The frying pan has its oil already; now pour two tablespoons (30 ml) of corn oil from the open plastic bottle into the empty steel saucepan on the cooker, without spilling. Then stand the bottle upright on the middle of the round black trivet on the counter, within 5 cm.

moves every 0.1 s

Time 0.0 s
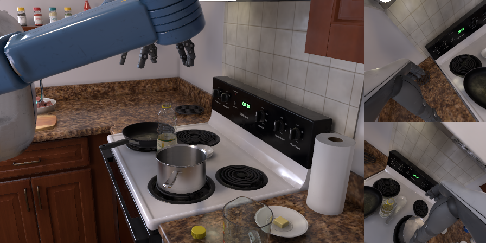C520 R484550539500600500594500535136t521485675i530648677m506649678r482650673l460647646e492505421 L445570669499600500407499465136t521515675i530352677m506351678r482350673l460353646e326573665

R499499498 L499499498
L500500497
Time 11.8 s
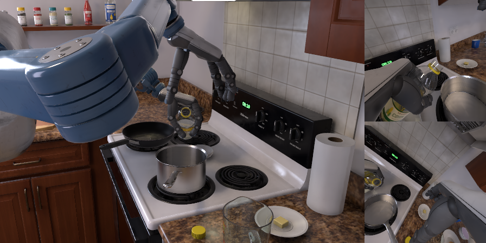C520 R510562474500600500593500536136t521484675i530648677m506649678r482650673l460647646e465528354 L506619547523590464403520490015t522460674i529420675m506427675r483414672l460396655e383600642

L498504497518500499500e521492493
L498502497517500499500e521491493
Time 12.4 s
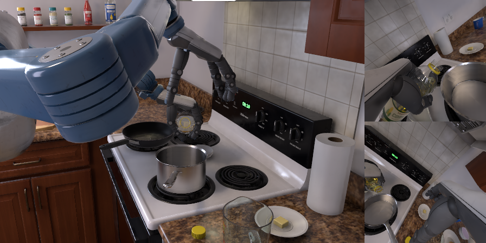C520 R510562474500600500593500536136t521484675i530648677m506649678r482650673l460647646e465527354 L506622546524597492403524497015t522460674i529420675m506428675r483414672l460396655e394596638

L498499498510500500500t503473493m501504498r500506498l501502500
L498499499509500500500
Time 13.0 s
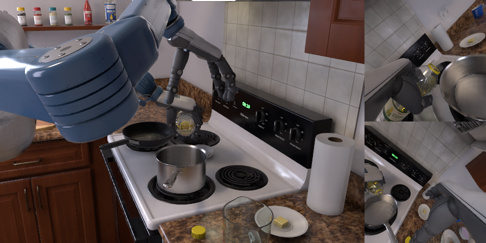C520 R510562474500600500593500536136t521484675i530648677m506649678r482650673l460647646e465527354 L506622546525597506403525500015t522460674i529420675m506428676r482414672l461396655e399595635

L498498499505501500500
L499498499505500500500
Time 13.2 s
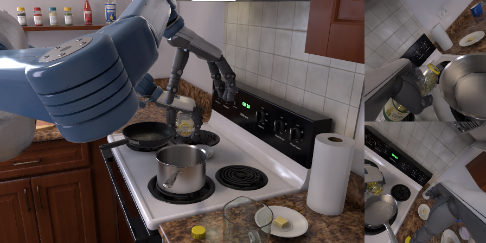C520 R510562474500600500593500536136t521484675i530648677m506649678r482650673l460647646e465527354 L506622546525596509403525502015t522460674i529420675m506428676r482414672l461397655e400595634

L499498500504500500500
L498498500503500500500i500514496m501508497l500502500
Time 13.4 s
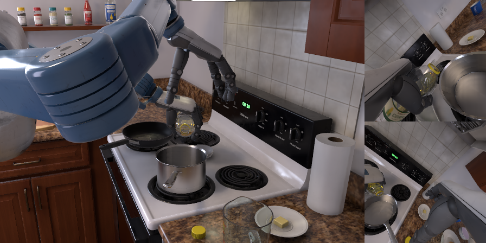C520 R510562474500600500593500536136t521484675i530648677m506649678r482650673l460647646e465527354 L506623546526596511403525502015t522460674i529420675m506428676r482414672l461397655e401594633

L498498501503500500500
L498498500503500500500
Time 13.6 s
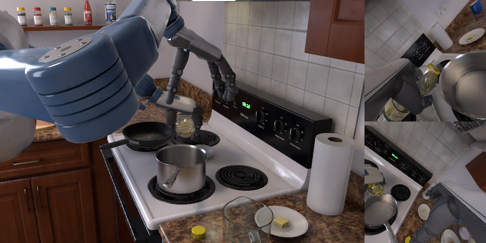C520 R510562474500600500593500536136t521484675i530648677m506649678r482650673l460647646e465527354 L506623546526596513403526502015t522460674i529420675m507429676r482414672l461397655e402594633

L498498500503500500500
Lt503467490i499515495
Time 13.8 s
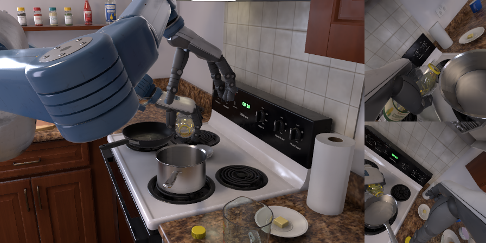C520 R510562474500600500593500536136t521484675i530648677m506649678r482650673l460647646e465527354 L506623546526596514403526503015t522460674i529420675m507429676r482414672l461397655e402594633

hold
hold
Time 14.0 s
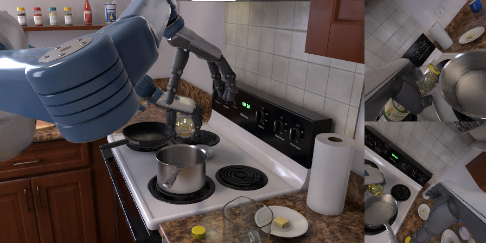C520 R510562474500600500593500536136t521484675i530648677m506649678r482650673l460647646e465527354 L506623546526596514403526503014t522460674i529421675m507429676r482414672l461397655e402594633

L499496500501500500500
L499496501502500500500
